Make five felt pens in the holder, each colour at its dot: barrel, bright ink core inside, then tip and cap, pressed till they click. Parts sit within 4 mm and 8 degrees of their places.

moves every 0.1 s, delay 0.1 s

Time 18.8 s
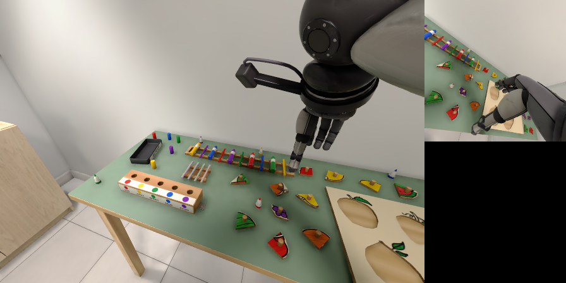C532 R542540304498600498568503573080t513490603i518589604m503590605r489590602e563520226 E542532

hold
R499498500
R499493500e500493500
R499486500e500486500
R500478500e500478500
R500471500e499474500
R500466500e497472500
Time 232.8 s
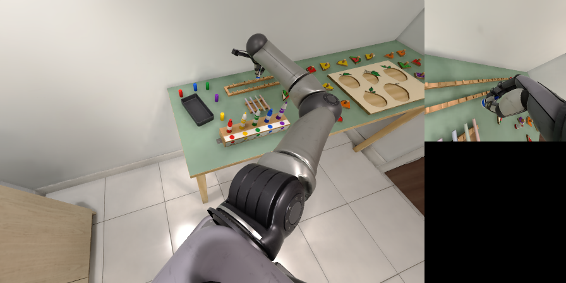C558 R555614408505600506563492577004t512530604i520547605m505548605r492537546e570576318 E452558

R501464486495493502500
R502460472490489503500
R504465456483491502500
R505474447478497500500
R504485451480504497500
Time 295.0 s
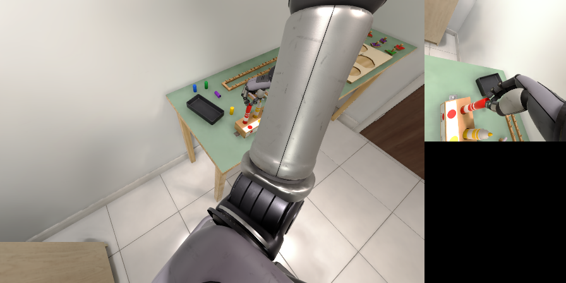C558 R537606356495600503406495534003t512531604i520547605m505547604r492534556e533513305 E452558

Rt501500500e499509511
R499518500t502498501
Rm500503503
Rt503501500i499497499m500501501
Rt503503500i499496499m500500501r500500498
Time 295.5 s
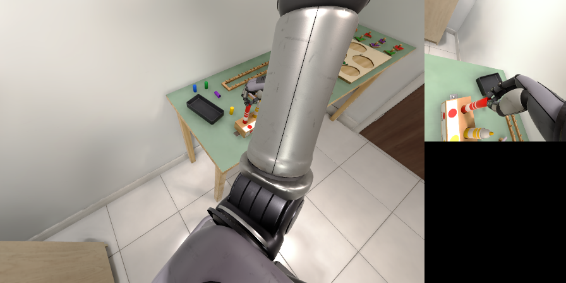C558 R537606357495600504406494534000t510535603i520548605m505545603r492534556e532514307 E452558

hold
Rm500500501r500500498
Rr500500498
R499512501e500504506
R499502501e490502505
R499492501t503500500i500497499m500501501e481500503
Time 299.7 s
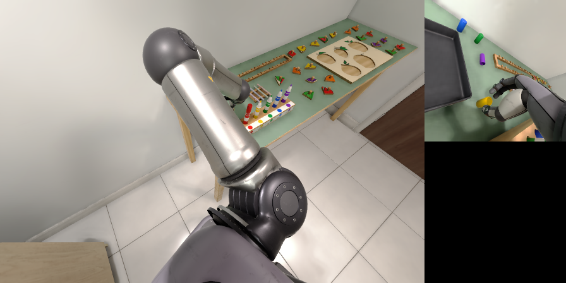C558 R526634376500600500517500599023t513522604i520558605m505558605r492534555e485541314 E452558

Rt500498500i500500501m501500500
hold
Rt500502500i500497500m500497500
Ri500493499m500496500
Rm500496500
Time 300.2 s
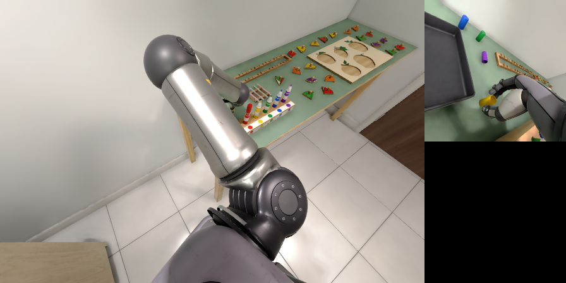C558 R526636376500600500517500599019t513523604i520555605m505555605r492534555e485542315 E452558

Rt500503500i500495500m500496500
Ri500496500m500496500
Rt500503500i500496500m500496500
Rt500498500i500500499m500495500
Rt500503499i500499499m500499499
Rt501510497i499496498m499498498r500500498
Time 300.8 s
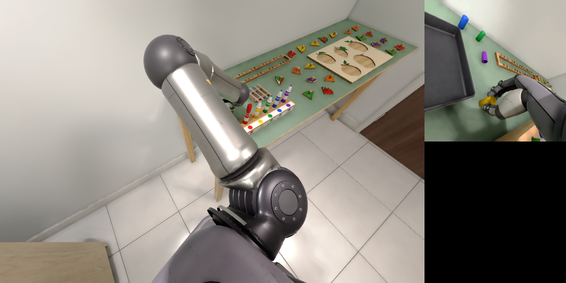C558 R526636376500600500517500599014t513524604i520550605m506550605r492534555e485542314 E452558

Rt501515496i499494499m499496498
Rt501510497i499495499m500496498r500500497
hold
Ri499494498r500500498
Rr500500498
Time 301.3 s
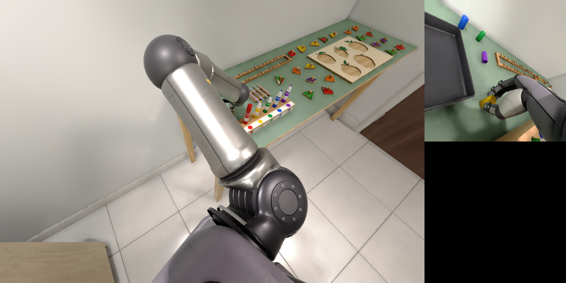C558 R526636376500600500517500599011t513527604i520550605m505551605r492534552e485542314 E452558

Rt501510497r500500498
Rr500500498
Rr500500498
R500494499t501511497i499494498m499495498r500501498
R500485499
R500473499t501512497i498493498r500501499
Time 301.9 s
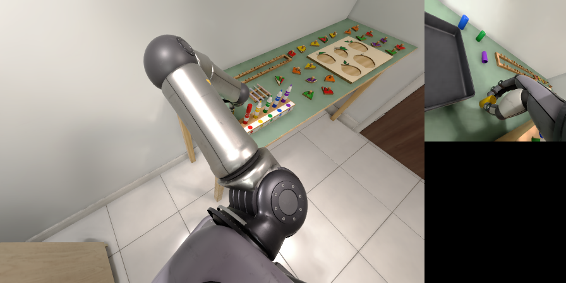C558 R526635376500600500517500599011t513527604i520550605m505551605r492535548e485541314 E452558

R500461499i498492497m500494498r500501499
R502451498e520456480
R505444496t501513496e526450474
R511440493501500499500e529450470
R517440489502500499500e526456468
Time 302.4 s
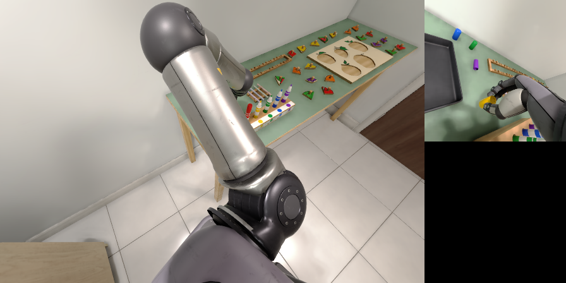C558 R526618376500600500517500599010t513526604i520549605m505550605r492536547e493524306 E452558

R525444485t501514495
R533451480502500500500
R540464475502500500500
R545479472503500500500e528481485
R542494474e528487494
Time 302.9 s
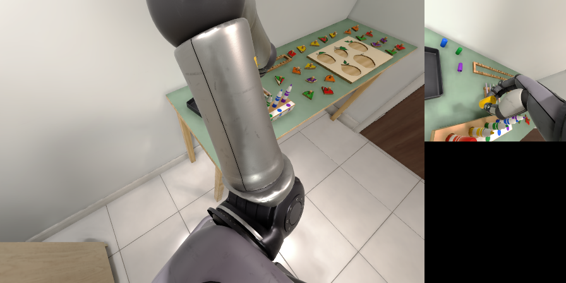C558 R538598369500600503517497598010t512527604i520549605m505550605r492536547e502511295 E452558

R533507480502500500500e523494503
R521512488e516499508
R510510494501500499500e508501507
hold
hold
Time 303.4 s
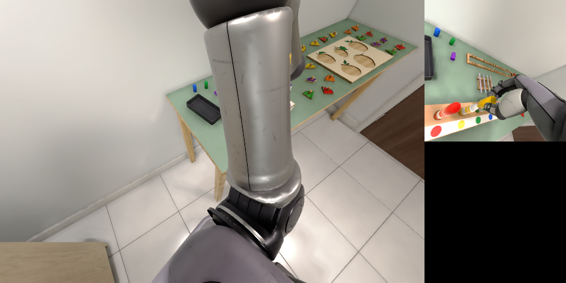C558 R549601363500600505517495598010t512527604i520549605m505550605r492536547e509510296 E452558

hold
hold
hold
R499499499
hold
R498499499
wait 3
R499503500498500500500
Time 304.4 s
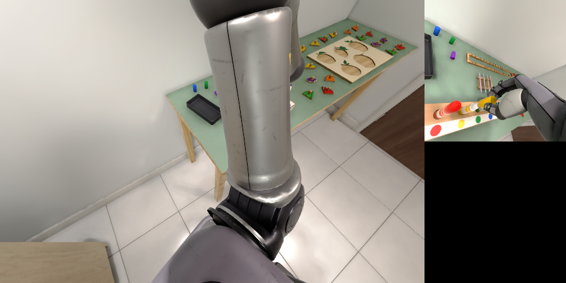C558 R549601363501600506517494598010t512527604i520549605m505550605r492536547e508510296 E452558

R498506500497500500500
R498510500497500500500
R499512500
R500513499
R500513499
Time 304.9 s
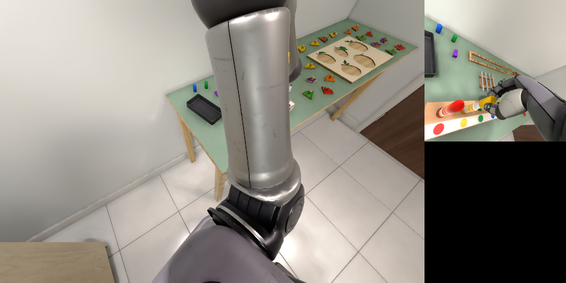C558 R549604363501600503517497599010t512527604i520549605m505550605r492536547e509512299 E452558

R500513499
R499512499t502510497i499494498m500495498
Rt501503499i500498499m500498499
Rt500499500i500501500m500501500
Rt500498500i500502500m500502500
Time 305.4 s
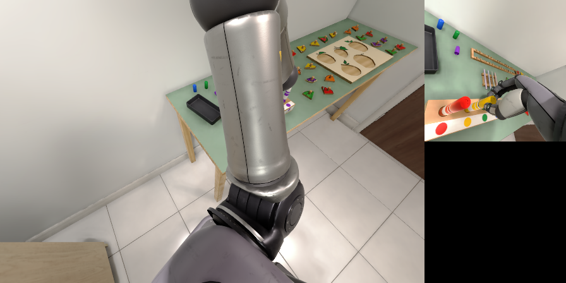C558 R549609363501600503517497598011t513526604i520549605m505551605r492536547e508514302 E452558

R500500499t500497500i500503500m500504500
Rt500496500i500504500m500505500
Ri500506500m500505500r500499504
Rr500498505
Rm500502500r500498505
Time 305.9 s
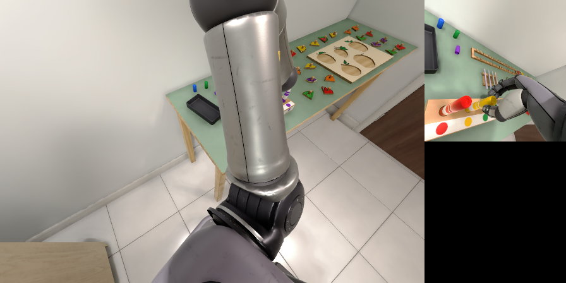C558 R549609363501600503517497599022t512521604i520555605m505557605r492535549e508514302 E452558

Ri500502500r500499504
R499498499r500500503
R499490499
R499483499
R500483499r500500501
